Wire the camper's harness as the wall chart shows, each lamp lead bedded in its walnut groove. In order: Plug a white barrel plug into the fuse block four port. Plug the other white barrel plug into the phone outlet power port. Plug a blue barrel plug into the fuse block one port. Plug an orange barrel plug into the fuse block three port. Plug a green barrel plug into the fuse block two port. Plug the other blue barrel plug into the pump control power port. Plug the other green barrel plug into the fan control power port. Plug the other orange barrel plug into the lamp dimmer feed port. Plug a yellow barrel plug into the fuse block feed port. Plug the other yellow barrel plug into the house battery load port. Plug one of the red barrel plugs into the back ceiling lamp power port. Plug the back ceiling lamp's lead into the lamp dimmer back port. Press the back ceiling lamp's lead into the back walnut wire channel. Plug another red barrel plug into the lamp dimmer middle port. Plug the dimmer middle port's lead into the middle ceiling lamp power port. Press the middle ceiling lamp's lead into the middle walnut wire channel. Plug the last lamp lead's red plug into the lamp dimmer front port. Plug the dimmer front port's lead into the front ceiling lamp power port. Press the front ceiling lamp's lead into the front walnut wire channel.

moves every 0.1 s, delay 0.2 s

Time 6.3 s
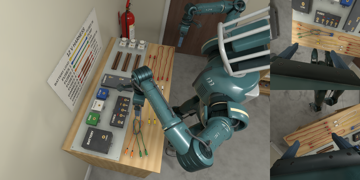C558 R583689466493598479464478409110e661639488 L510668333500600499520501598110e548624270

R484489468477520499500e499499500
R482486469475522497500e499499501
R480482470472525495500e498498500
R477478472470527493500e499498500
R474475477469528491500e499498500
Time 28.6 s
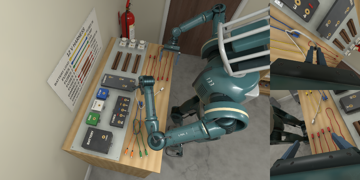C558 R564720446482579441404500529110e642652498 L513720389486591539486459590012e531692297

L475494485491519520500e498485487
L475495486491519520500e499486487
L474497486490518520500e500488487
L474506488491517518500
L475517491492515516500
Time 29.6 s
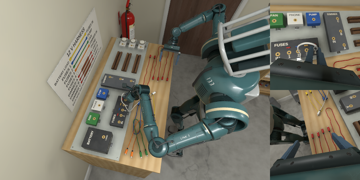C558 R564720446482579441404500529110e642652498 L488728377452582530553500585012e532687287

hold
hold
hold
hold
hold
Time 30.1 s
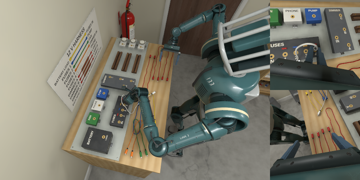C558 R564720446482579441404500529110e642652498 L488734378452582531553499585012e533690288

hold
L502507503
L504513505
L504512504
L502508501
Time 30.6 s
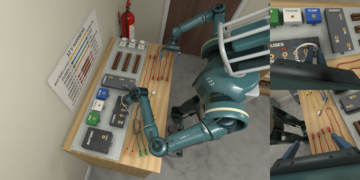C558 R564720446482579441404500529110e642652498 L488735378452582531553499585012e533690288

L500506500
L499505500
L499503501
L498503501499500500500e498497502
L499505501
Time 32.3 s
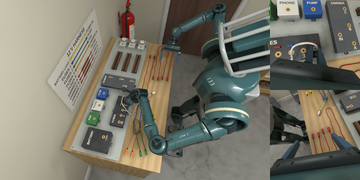C558 R564720446482579441404500529110e642652498 L488742379453583529553500585012e533692291

hold
hold
hold
L501499500500500499513
hold
L500499500500500500500
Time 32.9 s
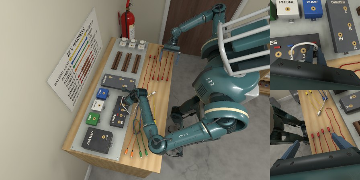C558 R564720446482579441404500529110e642652498 L488741379454584528553500585012e533692291

hold
hold
L501500500
L502497499
L505488496
L509477494
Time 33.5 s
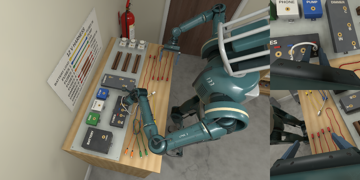C558 R564720446482579441404500529110e642652498 L489741380454584529553500585025e533692291

L512462492
L512452493500500499500e495477491
L513450495500497496500e493475498
L513456499500493491500e492479507
L515475504500489485500e492487516
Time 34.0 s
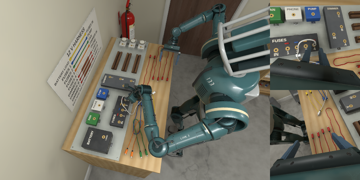C558 R564720446482579441404500529110e642652498 L494725376455584529553499585025e531685287

L517496507500485480500
L518508507500484479500
L518512507500484479500
L518514508500483479500
L519514509500483478500
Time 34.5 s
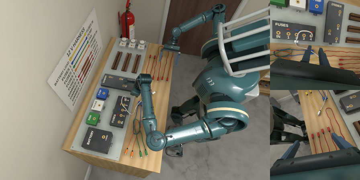C558 R564720446482579441404500529110e642652498 L502715378475594521531487594025e528680294

L519513509501483478500
L518512509501484479500
L518513509500484479500
L519514510500483479500
L520517511500483479500
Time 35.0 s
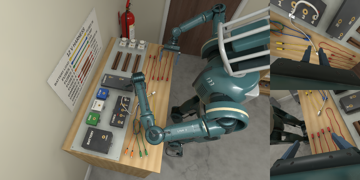C558 R564720446482579441404500529110e642652498 L512723383509598520493481598025e529687302

L520521511501483479500
L522529513501483478500
L523534514501484479500e512525504
L519532513501487483500
L514525509500491489500
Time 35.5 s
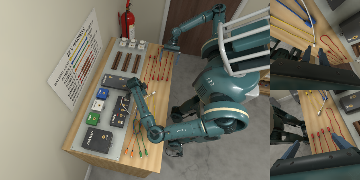C558 R564720446482579441404500529110e642652498 L523734389539587528456491589025e533698306

L508514505500495494500
hold
hold
hold
hold
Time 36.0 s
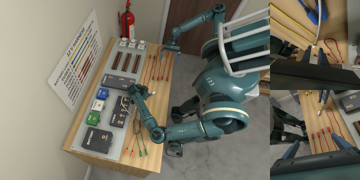C558 R564720446482579441404500529110e642652498 L530744393551579535442500582025e537705307

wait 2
L507501505504499495500
L515503510508498490500
L522508514511497485500
L524511516512496484500
L517514512508497489500
L508515506
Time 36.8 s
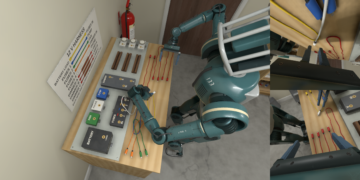C558 R564720446482579441404500529110e642652498 L535746397559567545440500580025e541711308

L502513502
L501510501500500500500
hold
hold
hold
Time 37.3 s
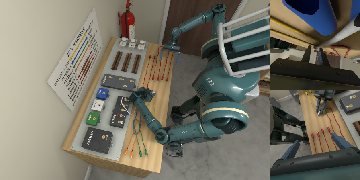C558 R564720446482579441404500529110e642652498 L540753400564557551438500579025e545716310

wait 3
L500501500
L500502500
L500503500
L500504500
L500500500
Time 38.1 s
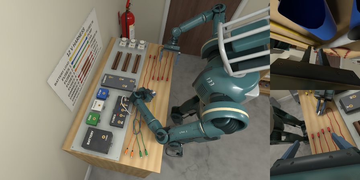C558 R564720446482579441404500529110e642652498 L540753400564557551438500579025e545716310

hold
hold
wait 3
L501500500
L502500499500499499475
hold
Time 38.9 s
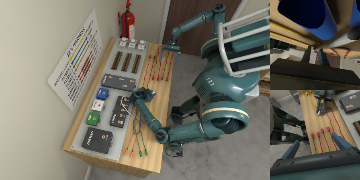C558 R564720446482579441404500529110e642652498 L540753400564557551438500579025e545716310

L500500500500500500500
hold
L500498500
L500487500
L500473500
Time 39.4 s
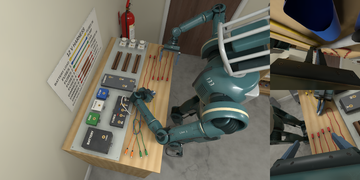C558 R564720446482579441404500529110e642652498 L541753400564557551438500578013e546717309

L498458500500501501500
L494449498500502503500
L481453492500506509500
L468462486499511516500
L458476483499514520500
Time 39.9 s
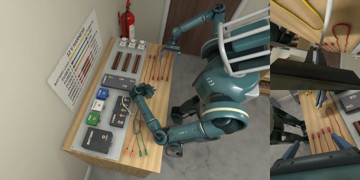C558 R564720446482579441404500529110e642652498 L539737400563559550438499579013e542712307

L453488482499514523500
L452495482499514524500
L450497481499515524500
L451498482498515524500
L450497482498515524500e491474499
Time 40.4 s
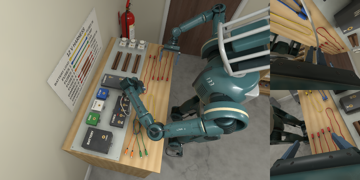C558 R564720446482579441404500529110e642652498 L517725391547581536463481591013e531695309

L450497482499515524500
L450496482499514524500
L449496482499514525500
L448495483499515525500
L449495484499515524500
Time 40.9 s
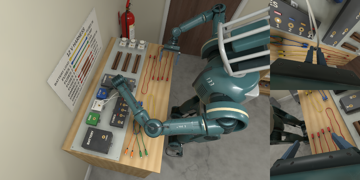C558 R564720446482579441404500529110e642652498 L490723381516596524500476597013e527683309

L450494484499515524500
L449495483499515525500
L450498485499514524500e500495490
L454507488500512521500
L460517491500510518500
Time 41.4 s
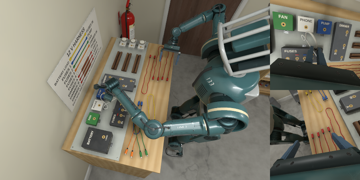C558 R564720446482579441404500529110e642652498 L462720371478595522537487592013e526678306

L474529497500506511500
L486534502
L494531504
L497521504
L499511502
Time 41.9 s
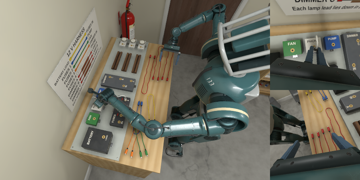C558 R564720446482579441404500529110e642652498 L444730367458587526553500585013e527682307

L500504501500500500500
hold
hold
hold
hold
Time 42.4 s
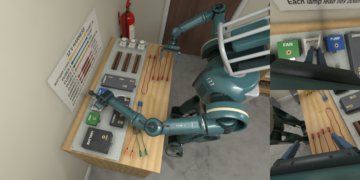C558 R564720446482579441404500529110e642652498 L443736368458587526553500585013e527684310

hold
L501504500
L501507500
L501508500
L500506500
L500506500
L500505500
L499504501
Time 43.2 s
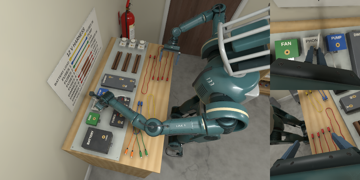C558 R564720446482579441404500529110e642652498 L444739368458587526553500585013e528686311

L498504502
L499505501
L500507501499500498500
L500509500
L501511500499500497500
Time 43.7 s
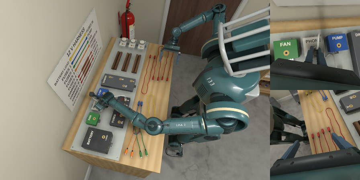C558 R564720446482579441404500529110e642652498 L443741369458587526553500585013e528686312

L501513500
L501515500498500498500
hold
hold
L501505500
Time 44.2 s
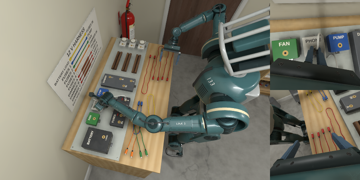C558 R564720446482579441404500529110e642652498 L443742369460588525552500585013e528686315

L501501499
L501500499
hold
L501500499500500499500
hold
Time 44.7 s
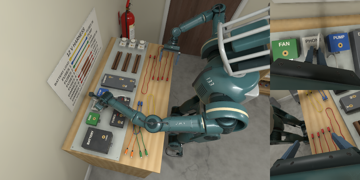C558 R564720446482579441404500529110e642652498 L443742369460589524553500585013e528686315

L501500499500500499513
hold
hold
L500499500
hold
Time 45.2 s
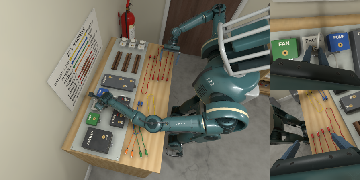C558 R564720446482579441404500529110e642652498 L443743368461589525553499585025e528686315

L500499500
L501497499
L505487497
L508474495
L510458493e496484473
L512447493
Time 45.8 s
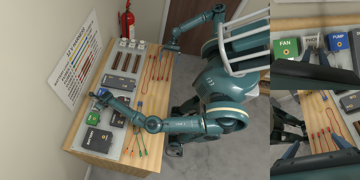C558 R564720446482579441404500529110e642652498 L444740368461589524553500585026e528685312

L515448495502495496500
L519456497504489492500
L523476498506483487500
L527496499507478484500
L528508499507477484500
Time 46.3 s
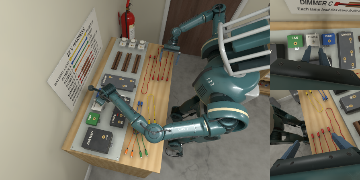C558 R564720446482579441404500529110e642652498 L452715365463590524545495589026e526676301

L527510499508477484500
L527511500508477484500e503508491
L528511500508477483500
L528510500508477483500
L527510500507477484500
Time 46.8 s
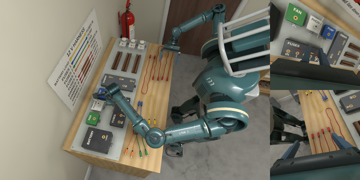C558 R564720446482579441404500529110e642652498 L466717364480595525500474597026e527680296

L527510501507477484500
L527510501508477484500
L526510501508477484500
L526510501508477484500
L528512501508476484500
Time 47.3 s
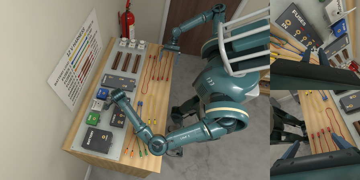C558 R564720446482579441404500529110e642652498 L482723365496594534451468581026e531687290

L529513500507477484500
L531517501507477484500e517517479
L533522501508477484500
L537528500508477484500
L538531500507478484500
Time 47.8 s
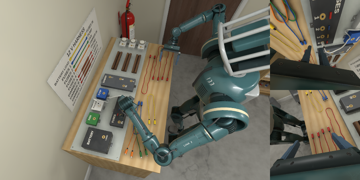C558 R564720446482579441404500529110e642652498 L497730365504588548414479546026e539697280

L533529500506482487500
L523521500505487491500
L512511500502493495500
hold
L500500501500500500500
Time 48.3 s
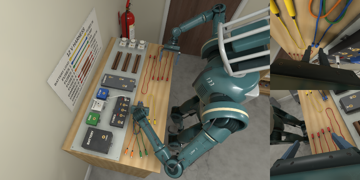C558 R564720446482579441404500529110e642652498 L515744365505579561401499510026e553707269

hold
L500500500
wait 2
L500503505500501500488
L501507509500503500500
L501511507
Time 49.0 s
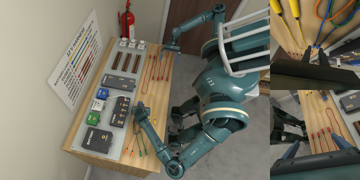C558 R564720446482579441404500529110e642652498 L516745366505579561400500508026e554708269

L500514502
L500515500
L500512500
L500509500
L500507500
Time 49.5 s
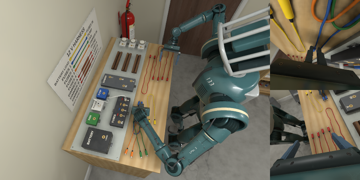C558 R564720446482579441404500529110e642652498 L516751368507579561401500511014e554710272

L500504500
hold
hold
hold
L500502500
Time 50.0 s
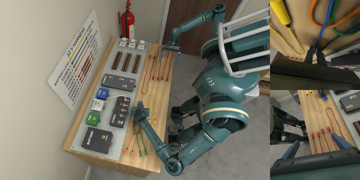C558 R564720446482579441404500529110e642652498 L516754368507579561401500511013e555711272

L500503500
L500500500
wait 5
L499500500
L499500500500500500486
hold
hold
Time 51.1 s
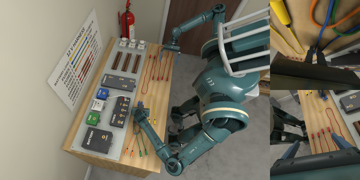C558 R564720446482579441404500529110e642652498 L516754368507579561401500511013e555711272

hold
hold
hold
L509494499
L518490498
L517496497
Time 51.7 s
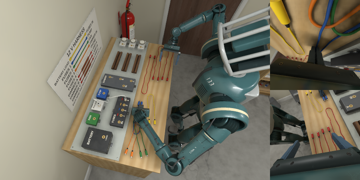C558 R564720446482579441404500529110e642652498 L516754368507579561401500511003e554711272

L512504499
L506506500
hold
hold
hold
